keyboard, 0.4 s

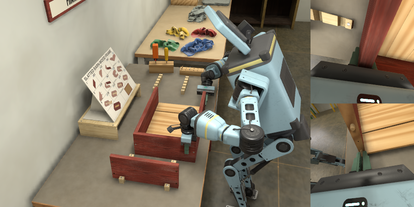R 273 1083 1635, -20 50 -84, -97 0 23, 6. L 123 1045 1163, 0 100 0, 23 0 97, 19. Base. Camera 1117, -2 55 84, 100 3 0

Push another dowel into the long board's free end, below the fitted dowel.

R> w1 z15 L> x19
